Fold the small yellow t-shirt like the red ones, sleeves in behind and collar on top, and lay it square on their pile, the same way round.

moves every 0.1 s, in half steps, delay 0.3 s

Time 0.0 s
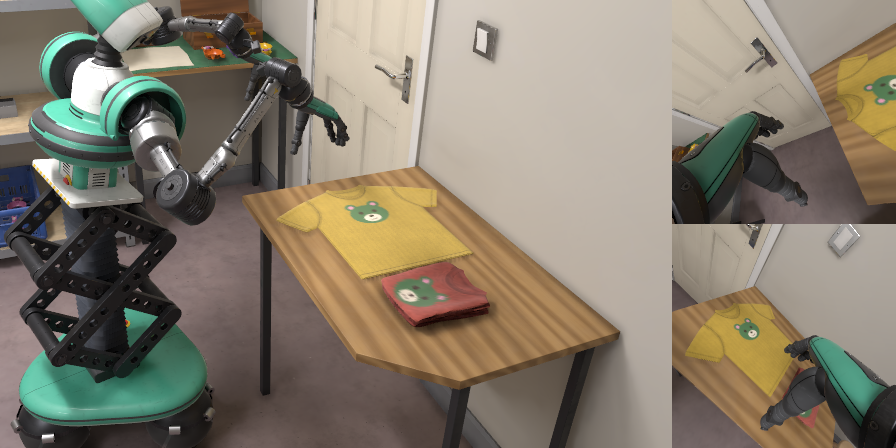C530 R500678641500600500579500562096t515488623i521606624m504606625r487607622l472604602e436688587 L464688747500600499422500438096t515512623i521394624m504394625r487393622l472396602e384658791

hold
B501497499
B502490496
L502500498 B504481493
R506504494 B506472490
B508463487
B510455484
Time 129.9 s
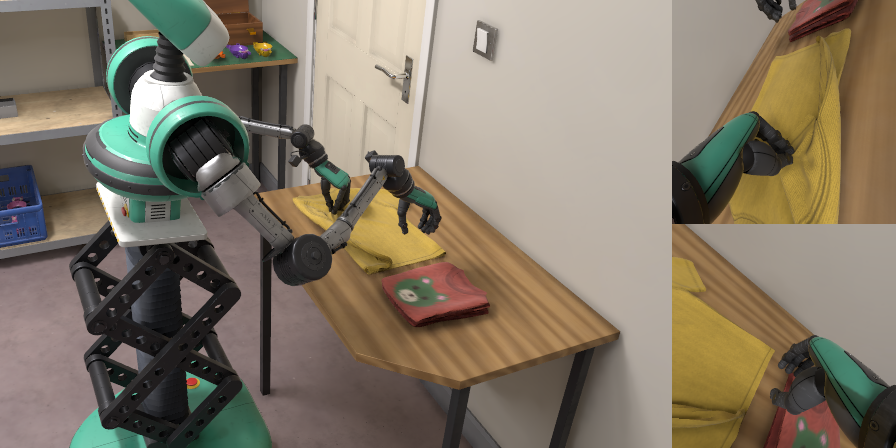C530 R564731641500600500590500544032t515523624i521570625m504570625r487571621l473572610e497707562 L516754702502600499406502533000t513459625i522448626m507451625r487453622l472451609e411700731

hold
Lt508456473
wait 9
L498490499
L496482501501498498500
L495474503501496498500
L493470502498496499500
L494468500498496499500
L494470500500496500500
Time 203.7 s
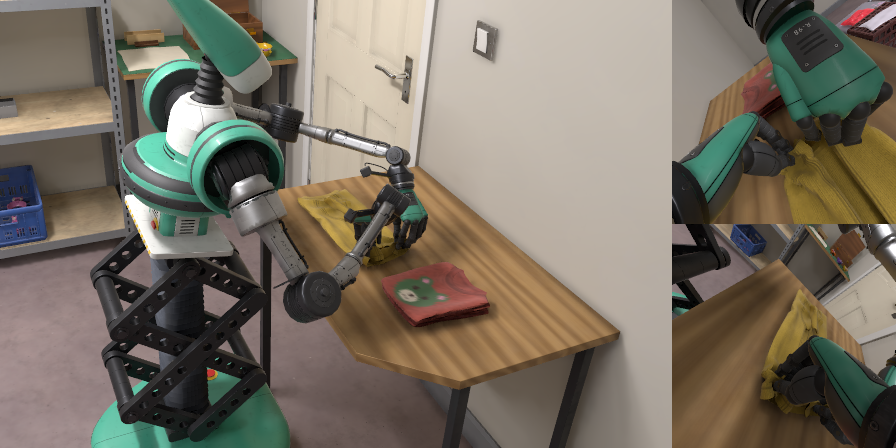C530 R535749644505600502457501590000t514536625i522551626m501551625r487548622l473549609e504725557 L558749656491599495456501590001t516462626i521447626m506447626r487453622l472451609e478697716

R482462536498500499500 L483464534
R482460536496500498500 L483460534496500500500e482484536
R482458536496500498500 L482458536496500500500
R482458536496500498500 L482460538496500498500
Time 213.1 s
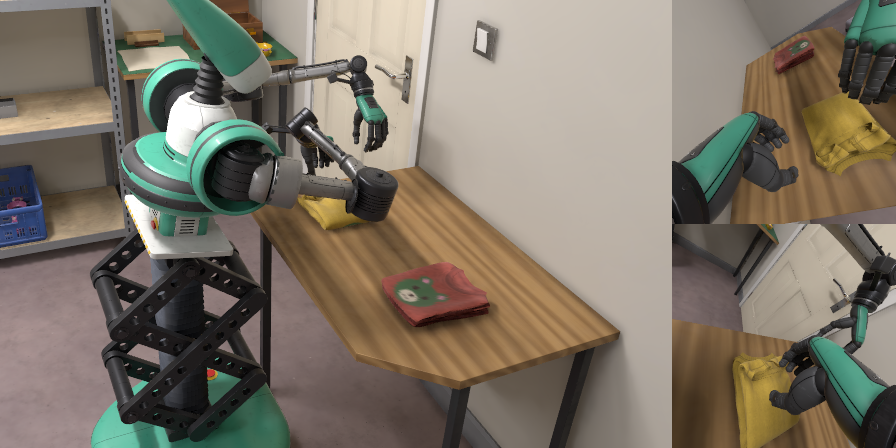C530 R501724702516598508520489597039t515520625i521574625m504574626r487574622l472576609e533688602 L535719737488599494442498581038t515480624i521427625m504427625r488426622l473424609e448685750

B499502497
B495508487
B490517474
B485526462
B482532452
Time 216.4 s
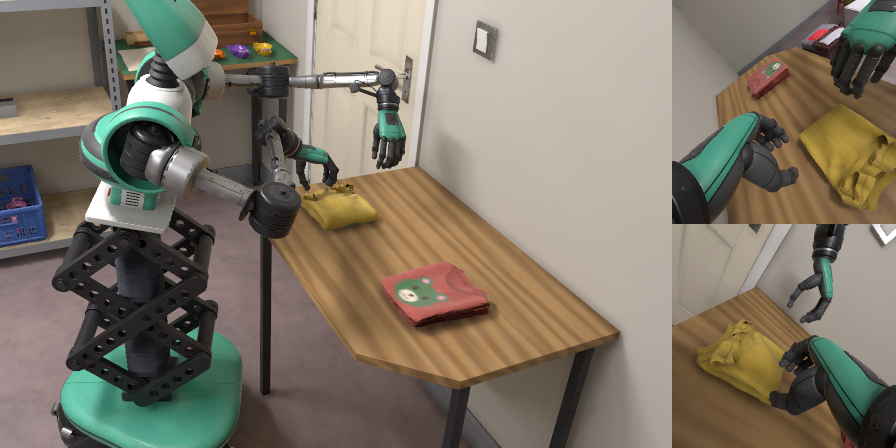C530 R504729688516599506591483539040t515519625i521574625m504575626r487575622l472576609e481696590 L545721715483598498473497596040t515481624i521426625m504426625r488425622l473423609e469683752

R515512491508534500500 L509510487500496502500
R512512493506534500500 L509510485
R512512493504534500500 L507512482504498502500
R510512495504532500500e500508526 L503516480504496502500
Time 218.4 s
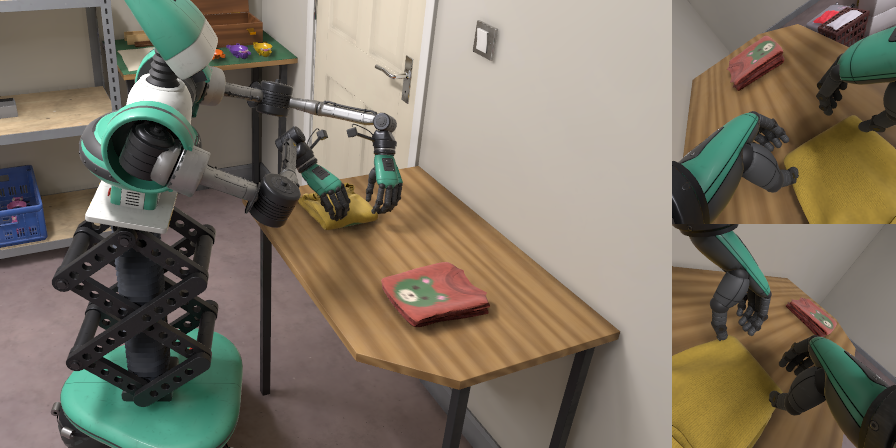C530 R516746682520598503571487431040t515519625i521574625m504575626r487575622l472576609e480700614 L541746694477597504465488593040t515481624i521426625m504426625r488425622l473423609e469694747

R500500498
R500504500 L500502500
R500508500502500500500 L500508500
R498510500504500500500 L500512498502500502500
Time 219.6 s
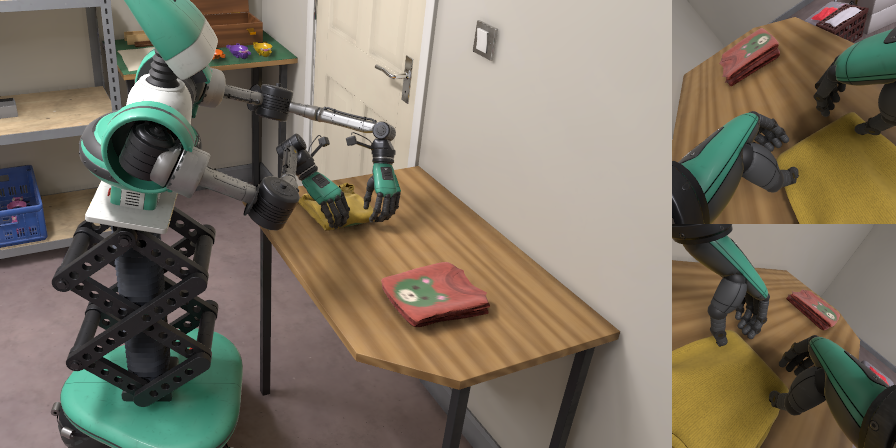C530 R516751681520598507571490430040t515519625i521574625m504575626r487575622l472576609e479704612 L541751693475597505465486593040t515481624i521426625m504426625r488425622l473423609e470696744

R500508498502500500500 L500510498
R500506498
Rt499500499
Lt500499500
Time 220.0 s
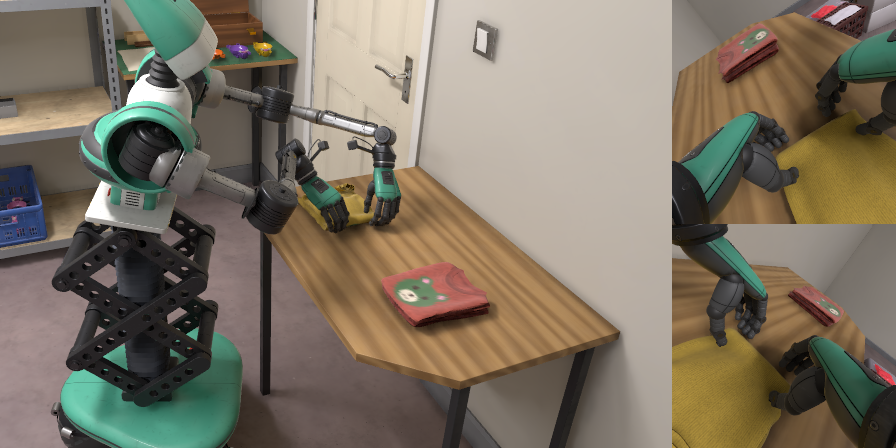C530 R516754681521597509571492430040t516519625i521574625m504575626r487575622l472576609e478705611 L542754693474596506465485592040t515481624i521426625m504426625r488426621l473423609e471696742

Rt498500500 L500504502m500499501r499498501
Rt498502500i500498500m500496499r500497500l500497500 Lt500497500i500502500m500502501r499502501l500502500
R500502500t499504500i500496500m500494499r500495500l500495500 L500504504t500495500i500504500m500504500r500504500l500504500
R500504502t499504500m500495500r500495500 Li500504500m500505500r500505500
R500504502t499504500i500496500m500496500r500495500l500495500 Lt499496500i500504500m500505500r500505500l500504500
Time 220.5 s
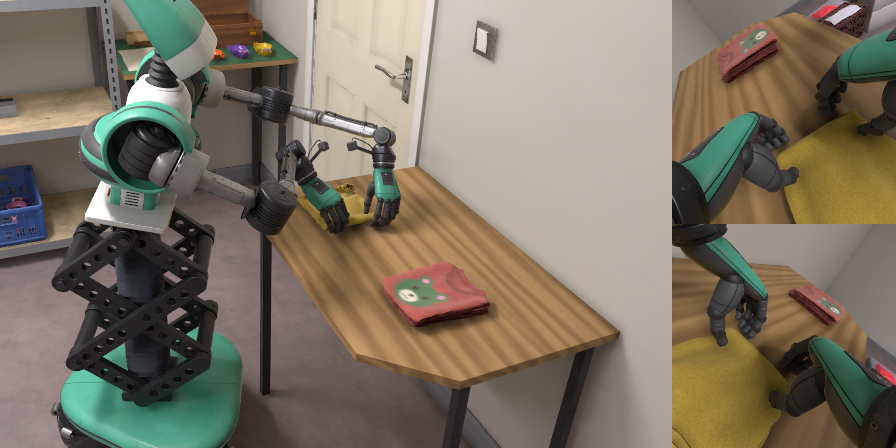C530 R516754681520597510571492430039t516519624i521573625m504574625r487574622l472576609e478705610 L542754693475597506465485593039t515481624i521426625m504427625r488427622l473424609e471696742

Ri500496500m500496500r500495500l500495500 L498504504t499496500i500504500m500504500r500505500l500504500
R498502502t499504500i500496500m500495500r500495500l500495500 L498502504t499496500i500504500m500505500r500505500l500504500
Ri500496500m500495500r500495500l500494500 L498502504t500495500i500504500m500505500r500505500l500505500
Rt499504500i500496500m500495500r500495500l500494500 Lt500495500i500504500m500504500r500505500l500505500
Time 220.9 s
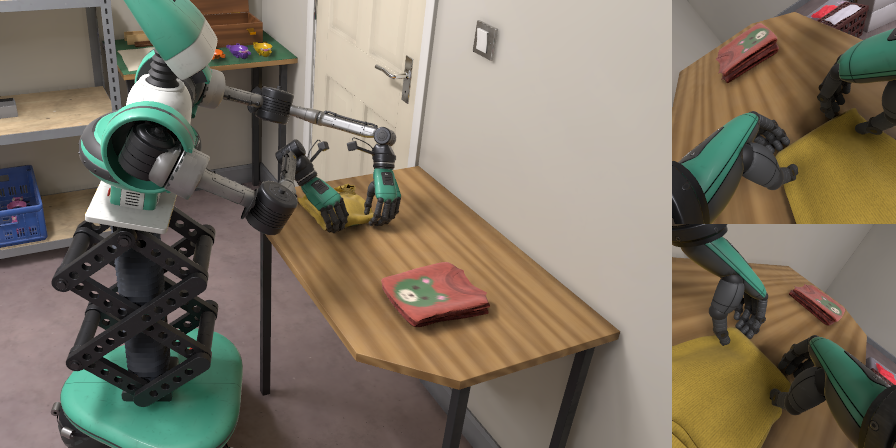C530 R516754681520597510571492430030t516523624i521568625m504567625r487567622l472569609e478705611 L542754693474596506465485593029t515476624i521431625m504433625r488433621l473429609e471697742

R500502500t500504500i500496500m500495500r500495500l500494500 L500502502t500495500i500504500m500505500r500505500l500505500
R500502502t500504500i500496500m500495500r500494500l501494500 L500502502t500494500i500505500m500505500r500505500l500506500
Rt500505500i500496500m500495500r500494500l501494500 L498500502t499494500i500505500m500505500r500505500l500506500
R500504502t500505500i500496500m500495500r500494500l500494500 Lt499493499i500505500m500505500r500505500l500506500
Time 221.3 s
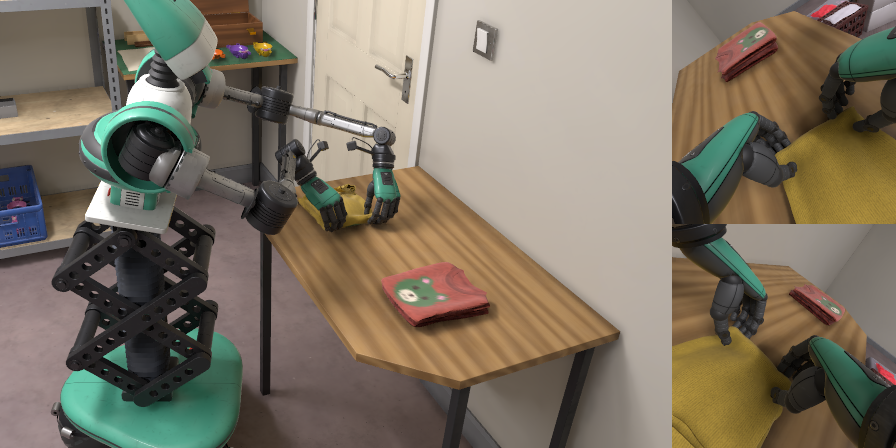C530 R515754682520597510571492430022t515526624i521563625m504561625r487561622l472562609e478705611 L541754694474596506465485592020t516472625i521436625m504438625r488439621l472435609e470697743

Rt500505500i500495500m500495500r500494500l500494500 L500502502t500492499i500505500m500505500r500505500l500506500
R498502502t499505500i500495500m500495500r500494500l500494500 L500502502t500492499i500506500m500506500r500505500l500506500
Rt499506500i500494500m500494500r500494500l500495500 L498502502t500497499i500507499m500506499r500505500l500506500
Rt499506500i500494500m500494500 L498502504i500508499m500507499r500505500l500506500
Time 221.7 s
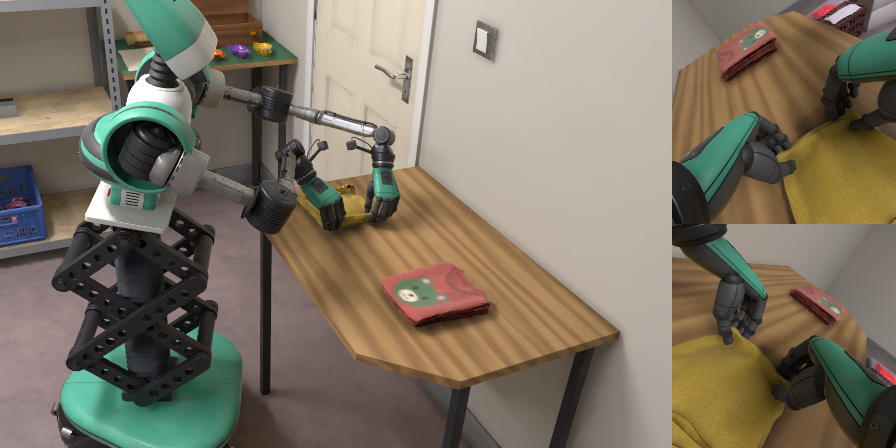C530 R515754682520597510571492430012t516530624i521559626m504556626r487554622l472554610e478705612 L541754695474596506465485592012t515469625i521441626m504443626r488445622l472443610e470697743

R500502502t499507499i500493499m500493499r500497499 Li500508499m500508499r500505500
Rt499508500i500493499 Li500508499m500508499
Rt500504499i500493498 Lt499494499i500506498m500503498
Rt501520493i499489496m501492496 Lt501477493i499512495m501507495
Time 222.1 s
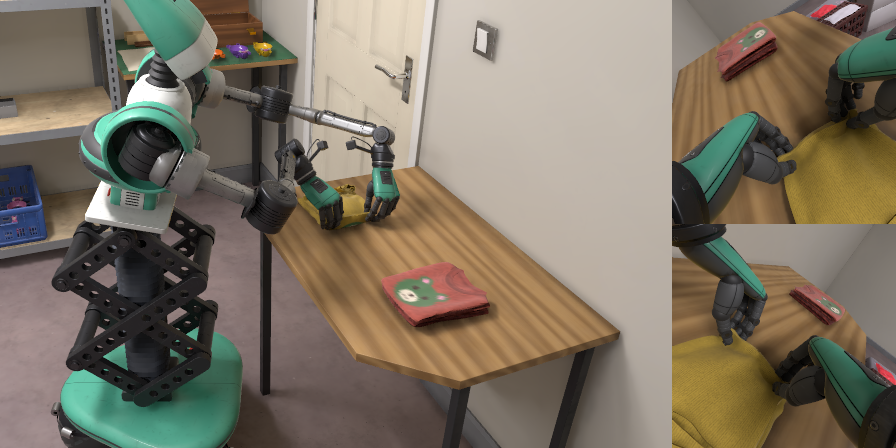C530 R515754683521597510571492430004t515534625i521554626m503551627r487548622l472549610e478705612 L541754695474596506465485592009t516471625i521446627m504447627r488452622l472450610e470697744

Rt504537483i498480491m502487493 Lt503461484i497519491m501511493
Rt506548472i497474486m502483490 Lt506452474i496525487m502515492
Rt506547473
hold
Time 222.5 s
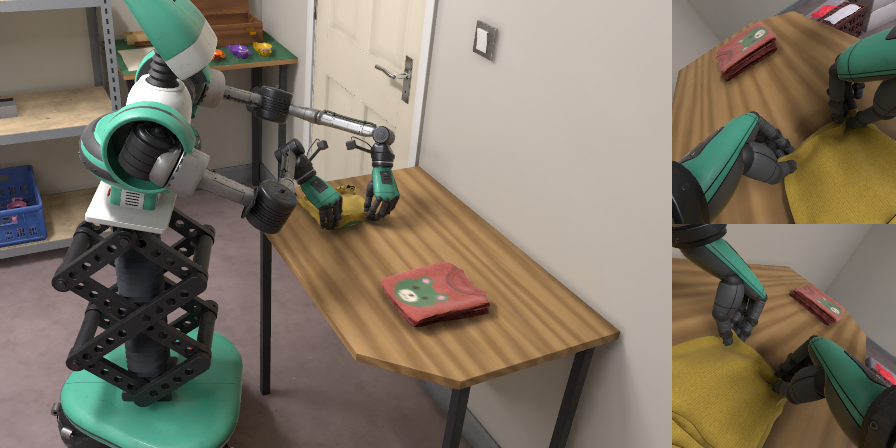C530 R515754683521597510571492430001t516536625i521552626m503551627r487547621l472549610e478705612 L541754695474596506465485592005t516469625i523449626m503449626r488453622l472451610e470697744

Lt505455475i496527486m504516492
Ri497473486
Lt505455475
Lt505454475i496528486m504517491
hold
Li496529485
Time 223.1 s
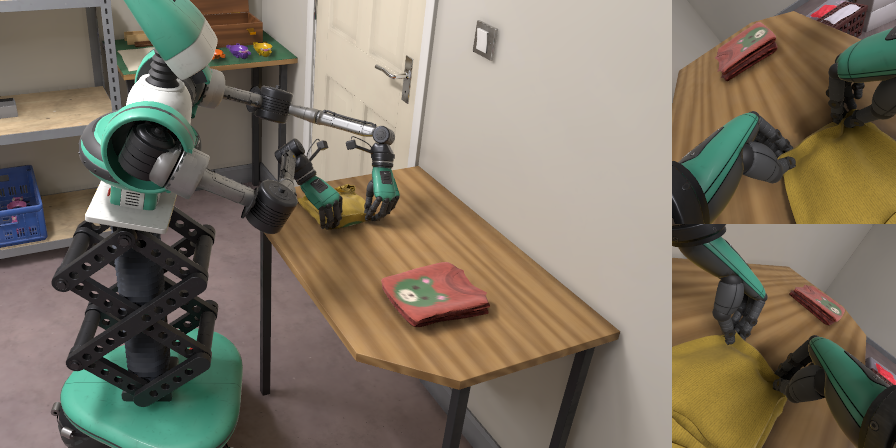C530 R515754683521597510570492430000t516537625i521552626m505551627r487547621l472549610e478705612 L541754695474596506465485592003t516466624i521448626m502449627r488453622l472451610e470697744

Lt505453474
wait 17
R498494502500498500500 L500496502500498500500
R498486502498496500500 L498488504498498500500
R498480502 L498482504498498498500e497490516
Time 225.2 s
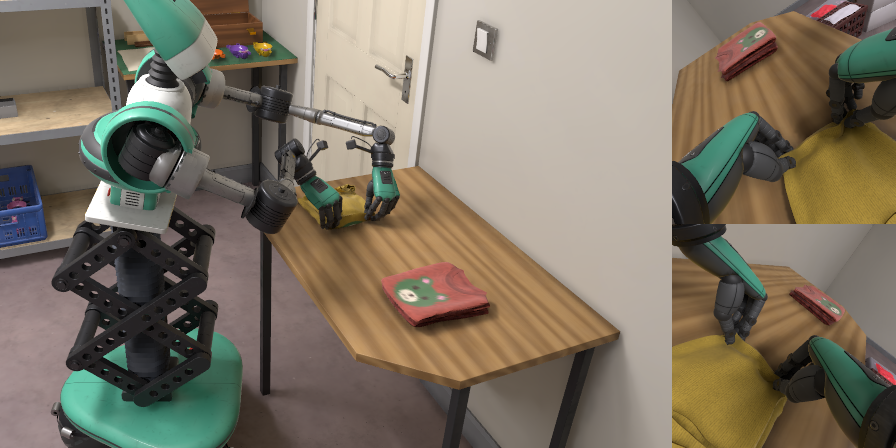C530 R515754683521597510570492430000t516537625i521552626m505551627r487547621l472549610e478705612 L541754695474596506465485592003t516466625i522449626m502449628r488453622l472451610e470697744

R498476504498498498500 L498480504498498498500
R498472502496496498500e508482502 L498476502496498500500
R500470500e510480503 L498474504496496500500
R500470500496496500500 L498472504498496498500
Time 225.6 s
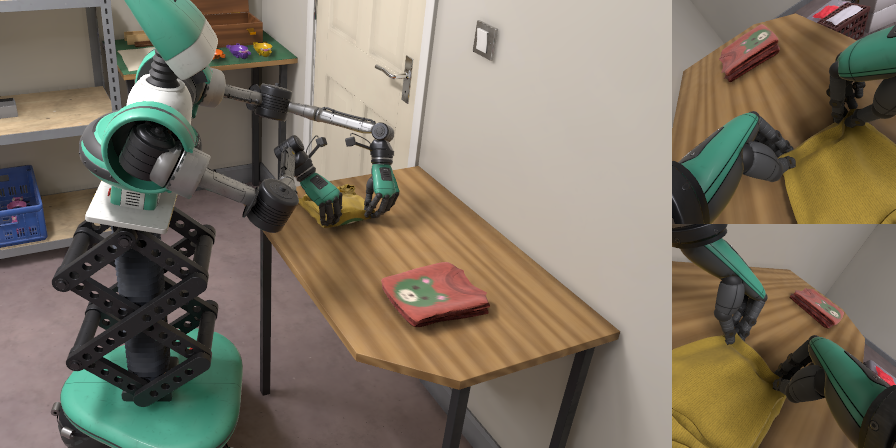C530 R515750683521597509572491431000t516537625i521552626m505551627r487547621l472549610e479704612 L540751696475597505464486592002t516466625i522449626m502448628r488453622l472451610e469695747

R500468502496496498500 L498472504498496498500
R500466500496494498500 L498468504496496498500
R500464498496490498500 L498468506496494500500
R502462496496488498500 L498468506496492500500
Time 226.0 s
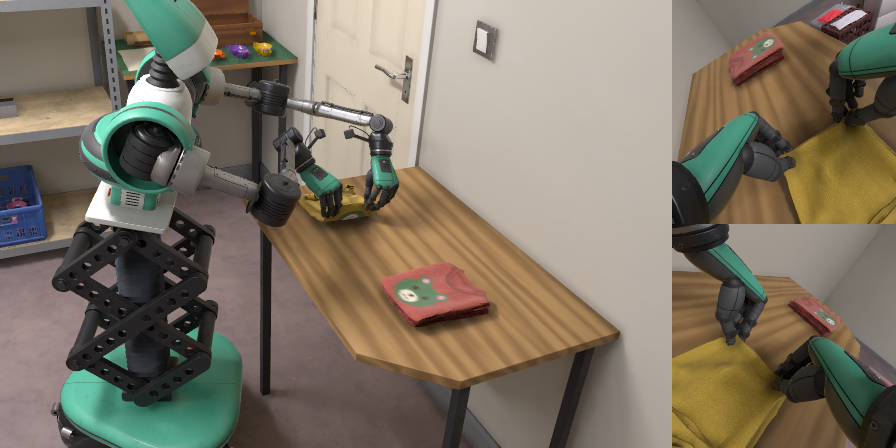C530 R515743683522597507574488434000t516537625i521552626m505551627r487547621l472549610e480700612 L540745697476597502461488591002t516466625i522448626m502448628r488453622l472451610e468694750

R504460494496488498500 L498466504496490498500
R504460494496488498500 L498464506496488496500
R506460494494486496500 L498462506496488498500
R509460491494484496500e511468481 L498462506494488498500
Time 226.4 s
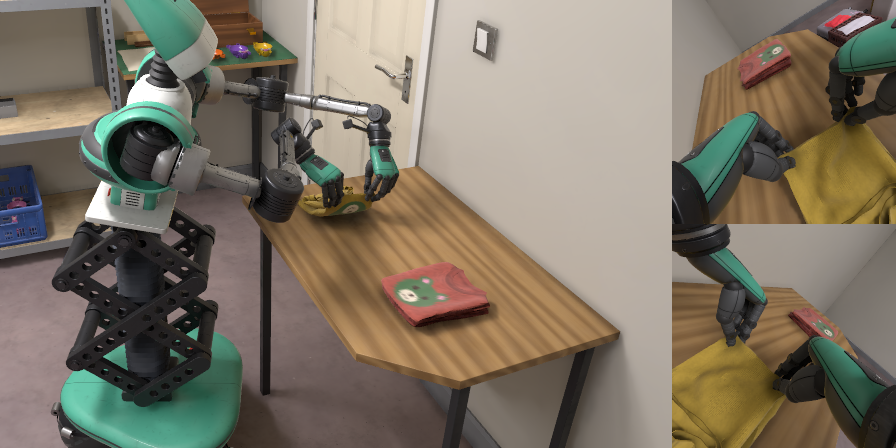C530 R516735683523597506579485441000t517537625i521552626m505551627r487547621l472549610e482696610 L540738698477597498455491589002t516466625i522448626m502448628r488453622l472451610e466692754

R509458491494484496500 L498462506494486498500
R509458489494482496500 L498462504496484496500e484484525
R511458487494478496500 L498460502496482496500
R513458485494478494500 L498458502494480496500
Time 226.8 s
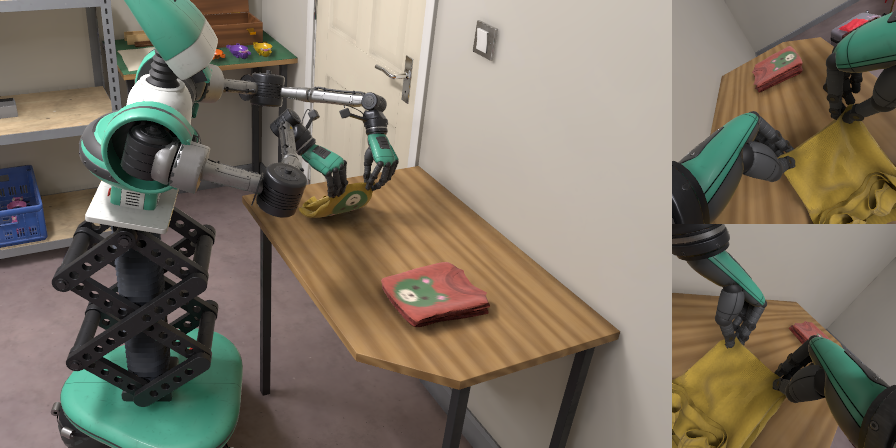C530 R517726681526597505585480451000t517537625i521553626m505551627r487547621l472549610e484690606 L539729699480598492447496584002t515466625i522449626m502448628r488453622l472451610e463691759

R515460485496478494500 L498460502494478494500
R517460483496476494500 L498460502494478494500
R517462481494476494500 L496460500494478494500
R517462481494478494500 L496460500494476494500
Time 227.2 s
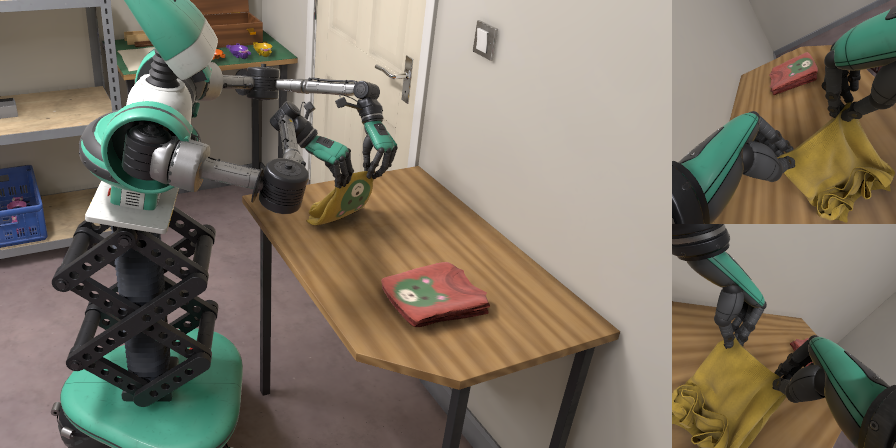C530 R520717678529596505591475466000t517537625i521553626m505551627r487547621l472549610e485684599 L539721699485598486434501576002t515466625i522449626m502448628r488453622l472451610e459688764

R517462481496478494500e495472454 L496460500494476494500
R517464481497476492500 L498460498494476494500
R517466479497476492500 L498460494495476492500
R519468479498478494500 L497464492497476492500
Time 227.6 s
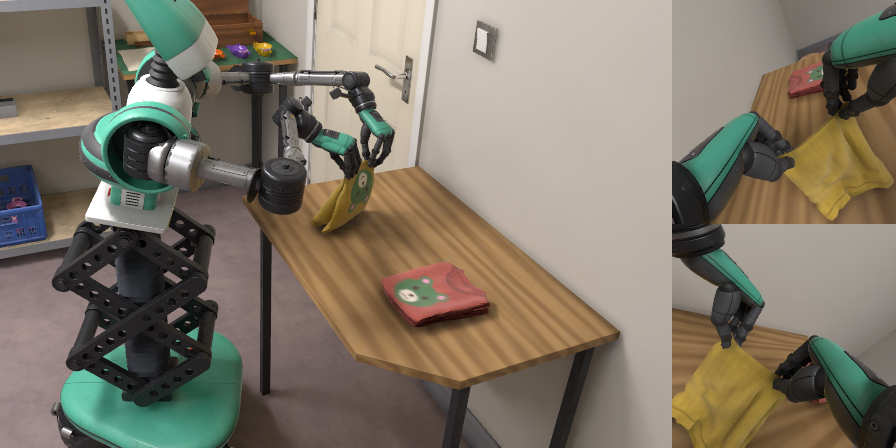C530 R524710674532594507593470481000t517537625i521553626m505551627r487547621l472549610e485681592 L539713699492598481424506564002t514465625i522449626m502448628r488453622l472451610e456686768

R521468479498478494500 L499464490497476492500
R521470479497478492500 L499466488497476492500
R519472479497480492500 L499466486497478492500
R519474481498480494500 L499468486498478492500
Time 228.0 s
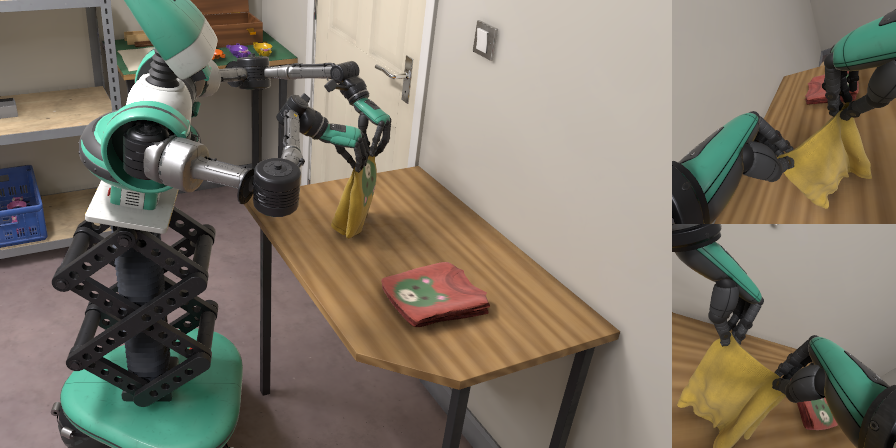C530 R528703670536593511593464498000t517537625i521553626m505551627r487547621l472549610e483676581 L539705697502597477414513549002t514465625i522449626m502447628r487453622l472451610e453684771

R519476481500480494500 L497472486498478492500e502486502
R517476481500480494500 L497474486498478492500
R517478481500480494500 L499474486498478494500
R517478483500482494500e482490471 L499476486498480494500
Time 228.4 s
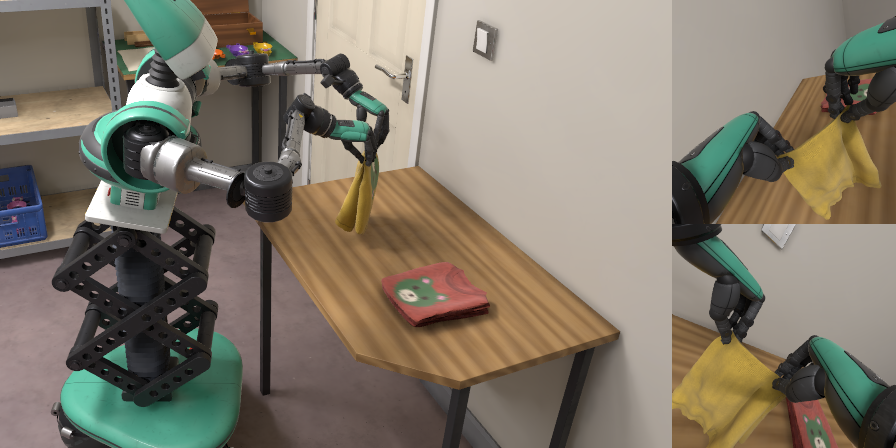C530 R533696666539591515590459516000t518537625i521553626m505551627r487547621l472549610e478674570 L539697694513596476407520531002t513465625i522449626m502447629r487452622l472451610e453681772

R517482483500484494500e482490471 L499480484500482494500
R517484485500484494500 L499480484500482494500
R515486485498486496500 L501482486500484494500
R515486487500488496500 L501484486500486494500
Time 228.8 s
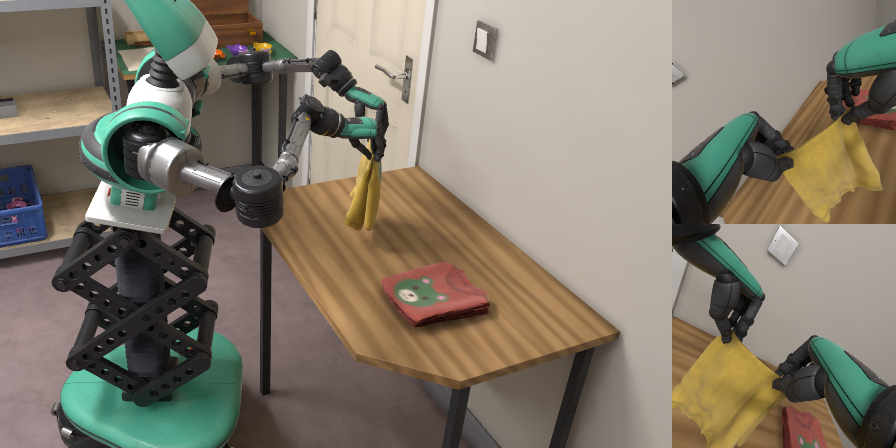C530 R537692663540589520585455527000t518538625i521553626m505551627r487547621l472549610e475673565 L539693691520595477405525518002t513465625i522449626m502447629r487452622l472451610e454679771

R513488489500490496500 L499486488500486496500
R506492494500492498500
hold
L500498500
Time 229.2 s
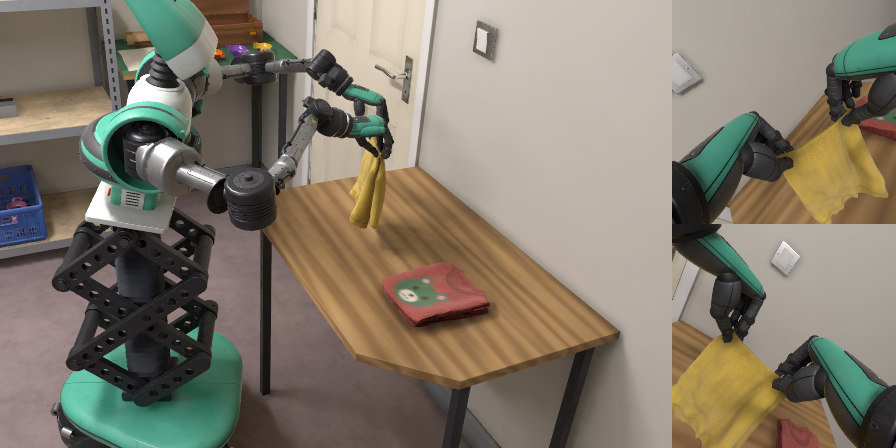C530 R540689660541588524580452536000t518538625i521553626m505551627r487547621l472549610e471672560 L539689688527594480404529505002t512465624i522449626m502447629r487451623l472451610e458678767

R500500500
hold
hold
hold
hold
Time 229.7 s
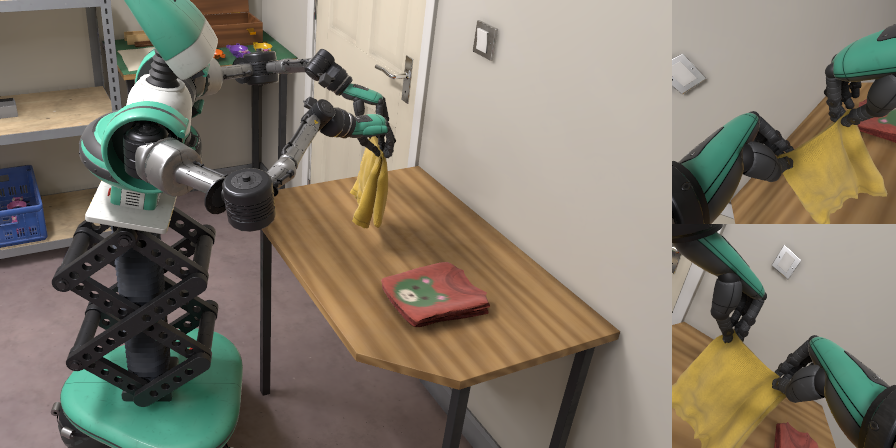C530 R541688659541588525579452537000t518538625i521553626m505551627r487547621l472549610e471672559 L539688688528594481404529504002t512465624i522449626m502447629r487451623l472451610e459678767

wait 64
B500498501
B501492504
B503483508
B505474512
B506466516
B507459520
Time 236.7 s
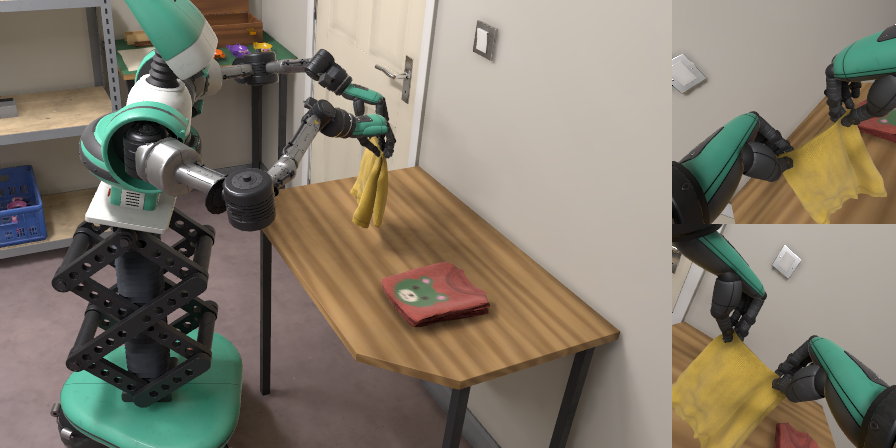C530 R541688659541588525579452538000t518538625i521553626m505551627r487547621l472549610e473672556 L539688687528594481404529503002t512465624i522449626m502447629r487451623l472451610e458678764

B508452523
B510446526
B511441528
B512437530
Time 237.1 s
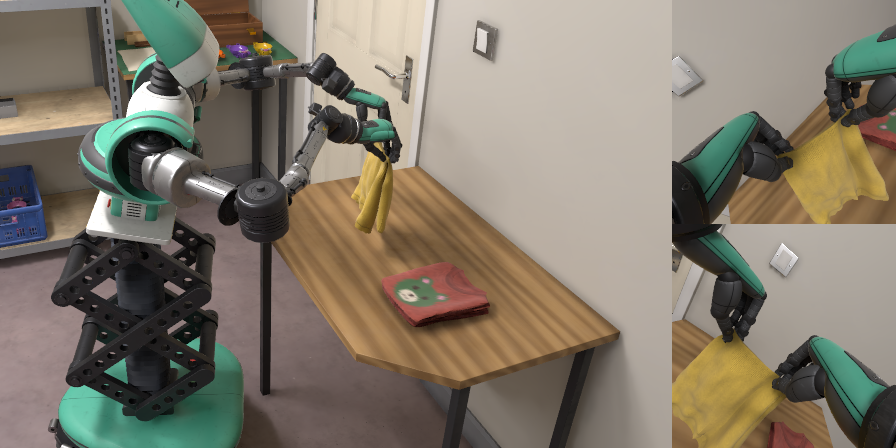C530 R545688651540588527577452542000t518538625i521553626m505551627r487547621l472549610e483672544 L542688679529594482404529498002t512465624i522449626m502447629r487451623l472451610e456678750

B512434531
B513432532
L500500500 B513431533
B513432533
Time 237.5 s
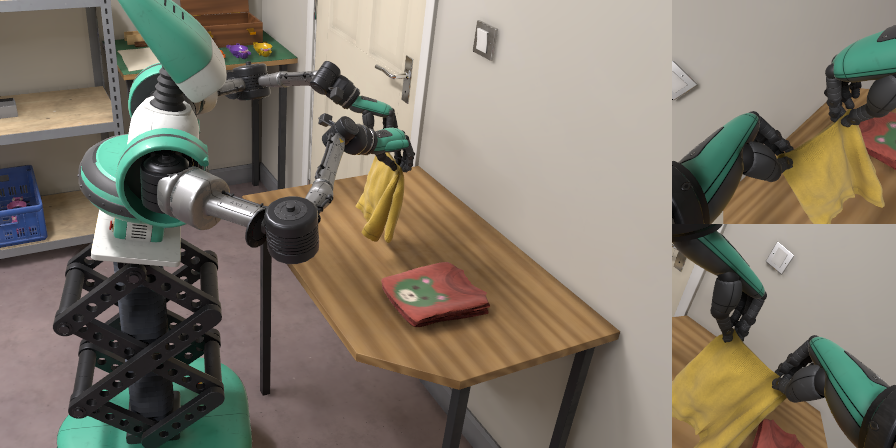C530 R552688638537588531573452549000t518538625i521553626m505550627r487547621l472549610e500672526 L546688665530594485405529490002t512465624i522449626m502446629r487451623l472451610e455678728

B512433532
B512436531
B511440529
B510444526
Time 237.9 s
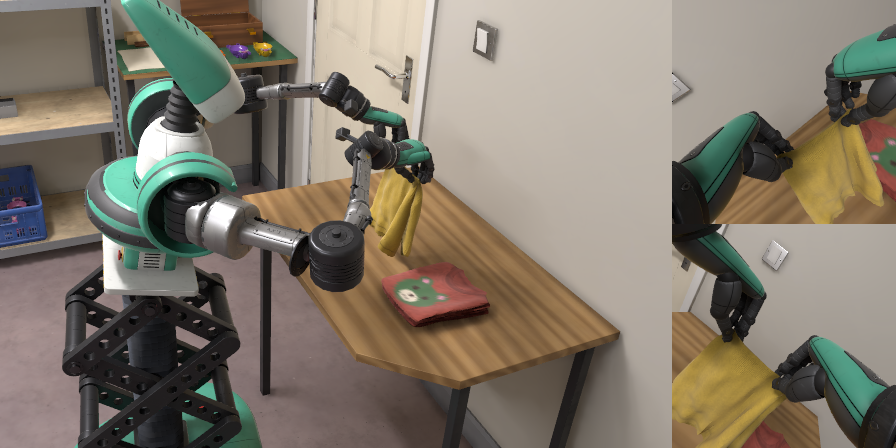C530 R560688625534588534568452555000t518538625i521553626m505550627r487547621l472549610e515672512 L552688652531594488406529482002t511465624i522449626m502446629r487451623l472451610e455678710

B509449524
B508456521
B506464517
B505472514
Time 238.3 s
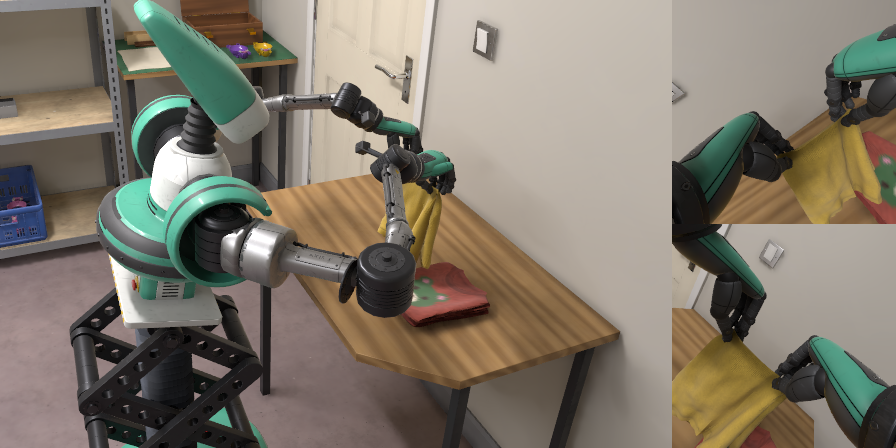C530 R570688612531588537563452561000t518538625i521553626m505550627r487547621l472549610e539672494 L559688639532594491408529473002t511465624i522449626m502446629r487451623l472451610e457678685

B504480510
B502488505
hold
hold
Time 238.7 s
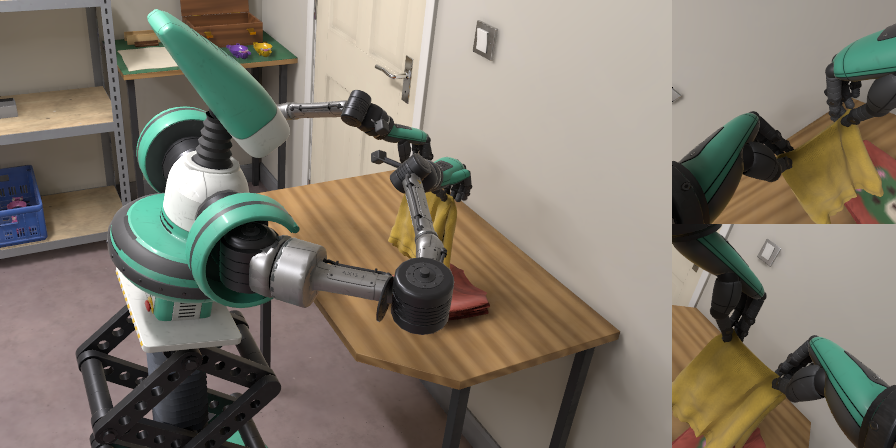C530 R575688606529588539560452564000t518538625i521553626m505550627r487547621l472549610e549672487 L564688632533594493410529468002t511465624i522449626m502446629r487451623l472451610e459678675

hold
hold
hold
hold
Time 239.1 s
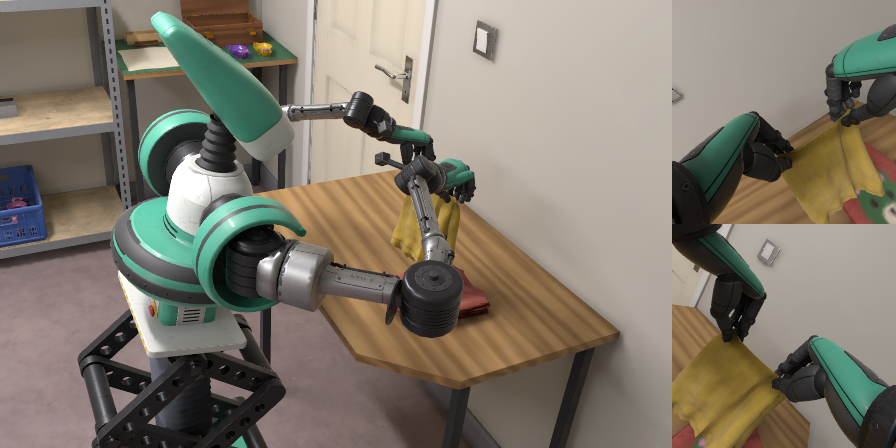C530 R576688606529588539559452565000t518538625i521553626m505550627r487547621l472549610e550672487 L564688632533594493410529468002t511464624i522449626m502446629r487451623l472451610e459678674

hold
E499497
E495484
E489468
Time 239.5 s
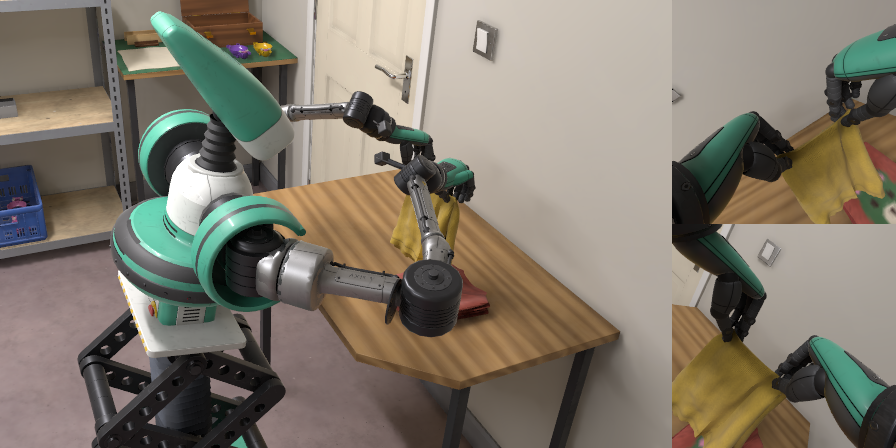C530 R576688606529588539559452565000t518538625i521553626m505550627r487547621l472549610e550672487 L564688631533594493410529468002t511464624i522449626m502446629r487451623l472451610e459678674

E487461
E490471
hold
hold
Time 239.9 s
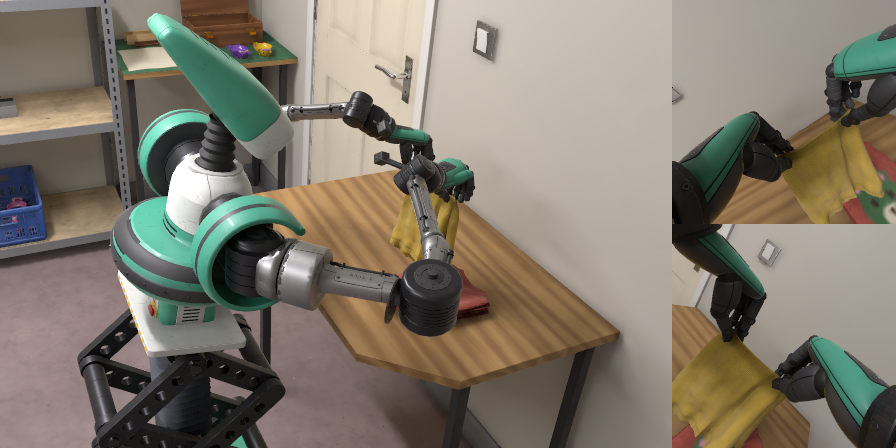C530 R576688606529588539559452565000t518538625i521553626m505550627r487547621l472549610e550672487 L564688632533594493410529468002t511464624i522449626m502446629r487451623l472451610e459678674

hold
hold
hold
hold
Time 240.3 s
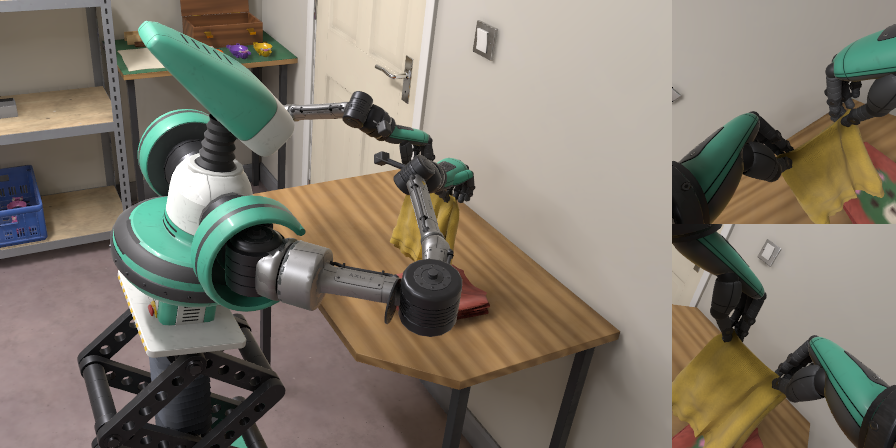C530 R576688606529588539559452565000t518538625i521553626m505550627r487547621l472549610e550672487 L564688632533594493410529468002t511464624i522449626m502446629r487451623l472451610e459678674

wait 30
Lm504520488
hold
hold
hold
hold
hold
hold
hold
hold
hold
hold
hold
hold
hold
hold
hold
hold
R510500498502502501500 L512500498
R523500497503504499500 L523500497499498502500
R533500494503504499500 L532500496499496502500
R537500494504506500500 L536500498
R541502495505508498500 L540500497497496501500
R543502496505508498500 L544500499497496501500
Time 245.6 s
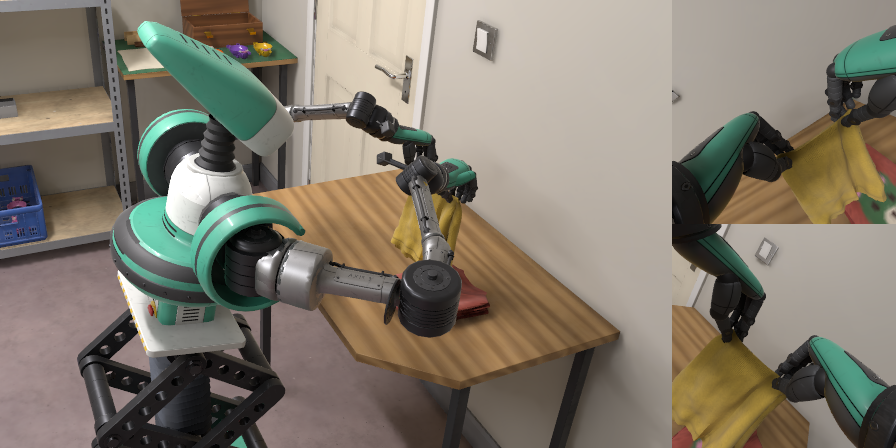C530 R579688605530587539560451563000t518538625i521553626m505550627r487547621l472549610e549672486 L567688631532594492410528467002t511464624i522449626m502446629r487451623l472451610e464678672

R546500498505508498500 L548502500497496501500
R548502499505508498500 L549502503499496502500
R549504501505506498500 L548502505500496500500
R550506506505506498500e504502512 L550502506498496499500
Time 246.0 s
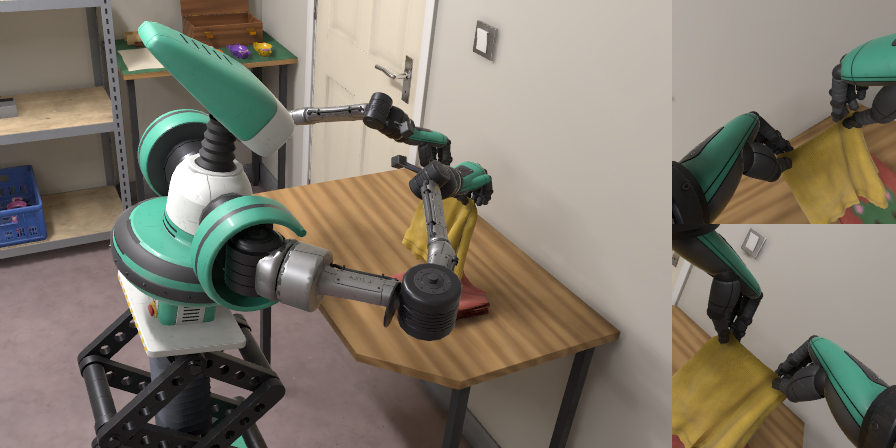C530 R589689605532585541563449558000t518538625i521553626m505550627r487547621l472549610e549674487 L577689631531595492410526464002t511464624i522449626m502446629r487451623l472451610e471678668

R549506508 L549506508e532492476
R549506508 L547508511501498498500
R546510509 L543510511
R542514509 L541512511
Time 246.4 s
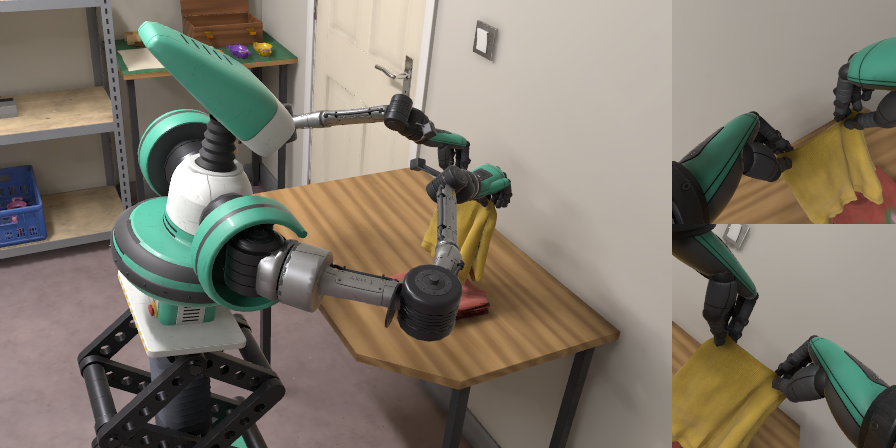C530 R600690605535584542565446553000t518538625i521553626m505550627r487547621l472549610e550675490 L588690632530595491411524461002t510464624i522449626m502446629r487451623l472451610e479677662

R537514509 L539512510
R534512508 L535512510
R529510508 L528510510
R523508507 L520508509
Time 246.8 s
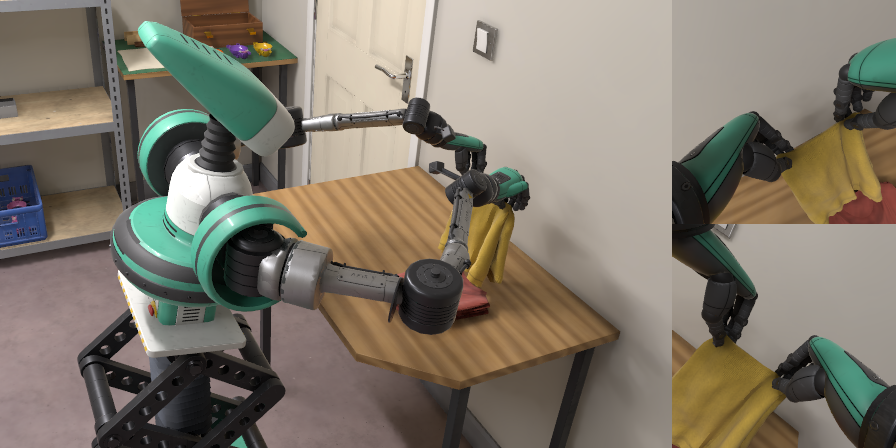C530 R610693607535584542565446553000t518538625i521553626m505550627r487547621l472549610e551676494 L597693634530595491411524461002t510464624i522449626m502446629r487451623l472451610e484677657

R514504504 L511504505
R504500500
L499498502
hold
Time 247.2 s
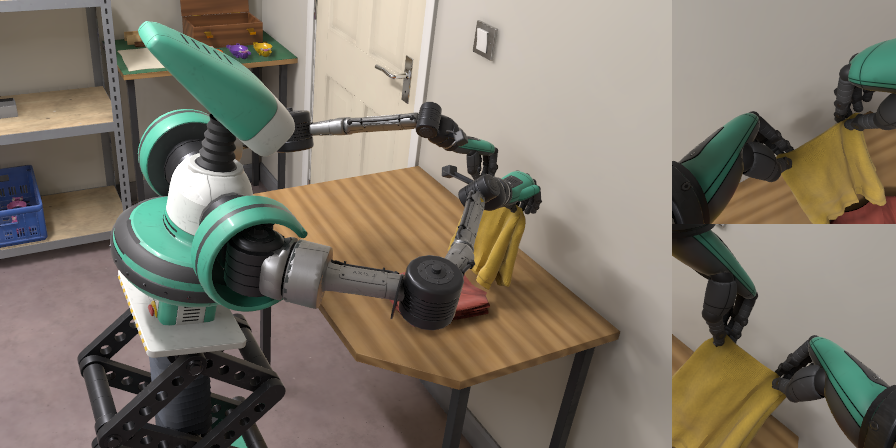C530 R615695609535584542565446553000t518538625i521553626m505550627r487547621l472549610e551676497 L603695635530595491411525461002t510464624i522449626m502446629r487451623l472451610e487677654

hold
hold
hold
hold
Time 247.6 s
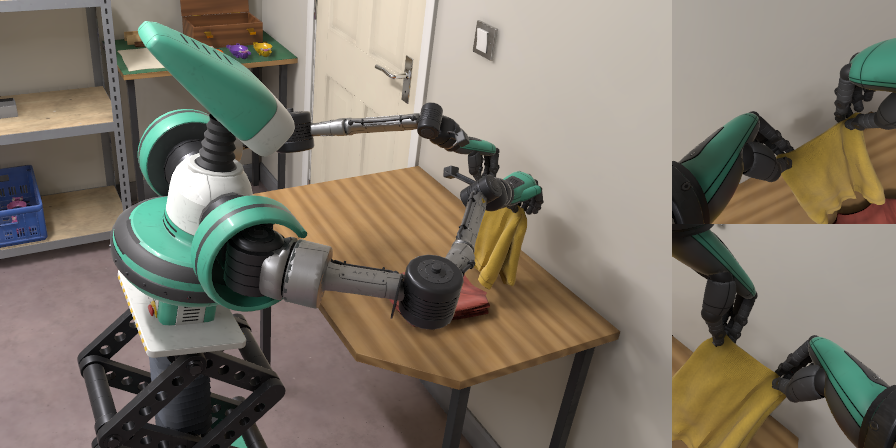C530 R616695609535584542565446553000t518538625i521553626m505550627r487547621l472549610e551677497 L603695636531595492411525461002t510464624i522449626m502446629r487451623l472451610e487677654

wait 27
R502510496 L502510496
R505522493 L505522493
R504530491 L503530493
R501530492 L499530493
R490524492501500498500 L490524492501500498500
R479516489502500496500e496510479 L479516489502500496500e484508517
